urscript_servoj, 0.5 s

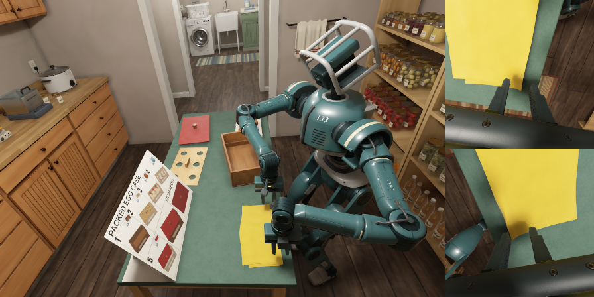R joints 92 -7 -98 82 -87 82 22, 380 127 49, 1 0 -100, 92 -39 1, 32. L joints 69 67 -69 104 -98 93 -77, 438 347 52, 1 0 -100, -92 38 -1, 33. Torso joints 374. Base. Camera 685 765 839, -17 -79 -58, -95 29 -10
servoj([1.6110, -0.1273, -1.7160, 1.4376, -1.5199, 1.4295, 0.3867]) # right
rq_move(180) # right
servoj([1.2024, 1.1657, -1.2094, 1.8207, -1.7045, 1.6178, -1.3379]) # left
rq_move(179) # left
set_torso([0.374])
set_base([0.000, 0.000, 0.0000])

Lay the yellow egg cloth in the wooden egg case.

servoj([1.6108, -0.1437, -1.7153, 1.4626, -1.5215, 1.4285, 0.4284]) # right
servoj([1.1877, 1.2075, -1.2053, 1.8628, -1.6942, 1.6084, -1.3355]) # left
set_base([0.000, 0.000, -0.0003])
